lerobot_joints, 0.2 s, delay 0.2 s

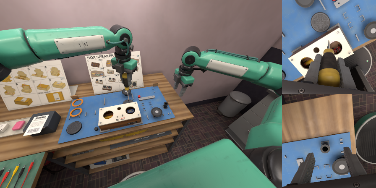R joints 101 73 -94 120 96 -93 141, 476 -376 180, 0 1 -100, -100 8 0, 55. L joints 111 6 -97 85 -69 87 31, 549 -87 263, 0 0 -100, -72 -70 0, 29. Torso joints 581. Base. Camera 133 -28 576, 68 -23 -70, -32 -95 0
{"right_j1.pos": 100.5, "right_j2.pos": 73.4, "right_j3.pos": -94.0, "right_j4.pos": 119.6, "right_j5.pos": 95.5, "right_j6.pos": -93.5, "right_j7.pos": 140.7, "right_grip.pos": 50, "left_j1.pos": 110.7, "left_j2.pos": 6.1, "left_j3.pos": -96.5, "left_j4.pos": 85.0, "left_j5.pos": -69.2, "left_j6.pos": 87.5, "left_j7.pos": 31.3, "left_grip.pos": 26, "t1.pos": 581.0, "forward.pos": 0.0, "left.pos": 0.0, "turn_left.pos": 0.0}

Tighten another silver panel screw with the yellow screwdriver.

{"right_j1.pos": 100.5, "right_j2.pos": 73.5, "right_j3.pos": -94.0, "right_j4.pos": 119.5, "right_j5.pos": 95.5, "right_j6.pos": -93.4, "right_j7.pos": 140.6, "right_grip.pos": 50, "left_j1.pos": 115.3, "left_j2.pos": 14.0, "left_j3.pos": -102.4, "left_j4.pos": 91.4, "left_j5.pos": -65.5, "left_j6.pos": 84.3, "left_j7.pos": 79.5, "left_grip.pos": 0, "t1.pos": 581.0, "forward.pos": 0.0, "left.pos": 0.0, "turn_left.pos": 0.0}
